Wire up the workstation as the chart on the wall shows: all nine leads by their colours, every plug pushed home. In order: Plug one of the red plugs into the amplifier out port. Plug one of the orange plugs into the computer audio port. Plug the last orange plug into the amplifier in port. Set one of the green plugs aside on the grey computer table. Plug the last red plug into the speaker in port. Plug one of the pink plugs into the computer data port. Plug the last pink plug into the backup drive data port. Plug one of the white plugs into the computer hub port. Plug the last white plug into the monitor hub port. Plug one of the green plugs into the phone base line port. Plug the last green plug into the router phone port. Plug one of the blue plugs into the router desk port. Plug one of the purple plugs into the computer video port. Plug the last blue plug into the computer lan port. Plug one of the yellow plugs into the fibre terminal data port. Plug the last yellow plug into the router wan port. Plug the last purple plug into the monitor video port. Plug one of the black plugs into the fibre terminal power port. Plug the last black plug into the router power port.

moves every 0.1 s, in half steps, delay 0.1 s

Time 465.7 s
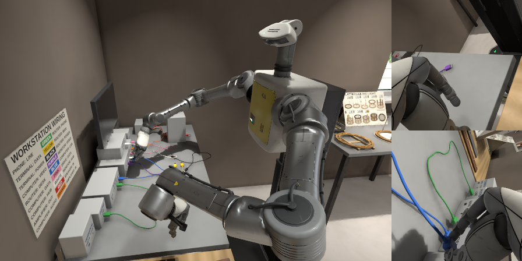C525 R419669518446584491516500401004t516536634i521565636m507549568r489546560e512603591 L490660389492600504454500411019t515474634i516425635m507453580r489457571e550583323

R489546502t508525490i503474489
R493550496502500500500t507522492i504478492
R495546497t507519493i503481493e487520473
R496538497t507522492i504478491
R496526499t507524491i504475490
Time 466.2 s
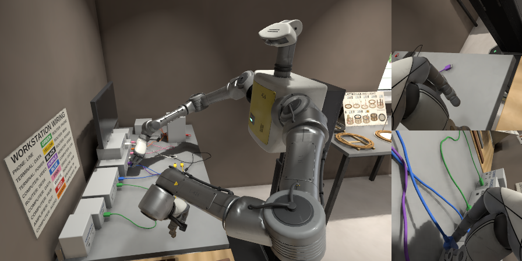C525 R416682519446584492514500401005t516536634i517565636m507549568r489546560e511609586 L490660388492600504454500411019t515474634i516425635m507453580r489457571e550583323

R498514500t507517495i503482494
R498506500t506511497i502487496
Rt506512497
Rt506512497
Rt506513496
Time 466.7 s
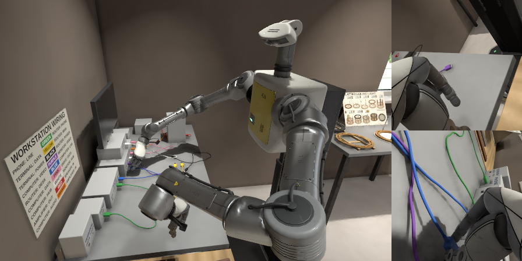C525 R415686519446584493514500401006t516535634i517565636m507549568r489546560e510611583 L490660388492600504454500411019t515474634i516425635m507453580r489457571e550583323

Rt507513496
Rt506513496i502487496
Rt506512497
R500498500494500499500t506512497
R500498502488498498500t506512497
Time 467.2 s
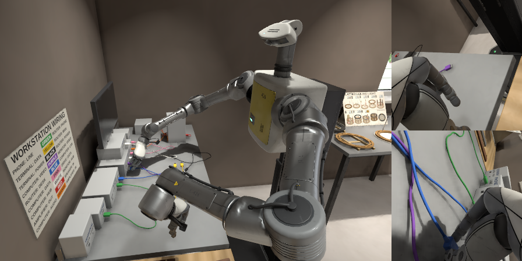C525 R415685519446584491514499401006t516535634i517565636m507549568r489546560e510611583 L490660388492600504454500411019t515474634i516425635m507453580r489457571e550583323

R498500502t507513496
R496498501498500502500t507513496
R494496499t507513496
R494496499t506512497
R494496499t506512497
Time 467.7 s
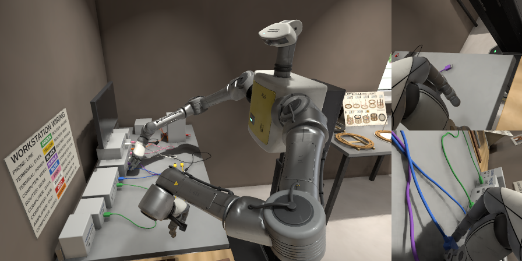C525 R413686519446583488515495401005t516536634i517566636m507549568r489546560e510613582 L490660388492600504454500411019t515474634i516425635m507453580r489457571e550583323

R496498499t506512497
R498498500t506513496
Rt506514496i502486496
Rt507516495i503483495
Rt507519494i503481493
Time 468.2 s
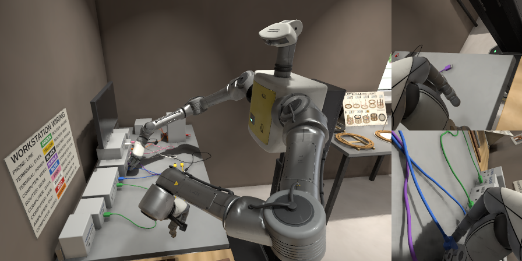C525 R412686519446584488515495401005t516536634i517566636m507549568r489546560e509613581 L490660388492600504454500411019t515474634i516425635m507453580r489457571e550583323

Rt507525491i504475490r500500501
R498498500t509537483i508463481m500500501
R496498499t509542477i509459476
R494498499t510543477i510457475
R490498498
